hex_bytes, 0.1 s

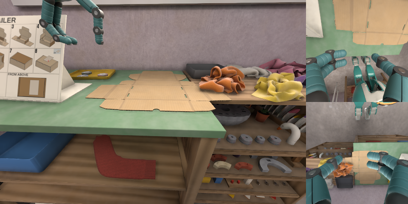R 135 -197 149, 0 100 0, -100 0 0, 55, tips 0 -43 143, 12 29 131, -12 29 131. L -179 5 329, 17 99 -2, 99 -17 -4, 56, tips 0 43 143, 12 -30 132, -12 -30 132. Base. Head 0 29. Camera 1039, 0 48 88, 100 0 0

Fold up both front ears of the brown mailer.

800800800800800800AEF8008327D180080080080080080081D7FB88B7E9800802ADF8007C37D380080C80180080C801800800800800800
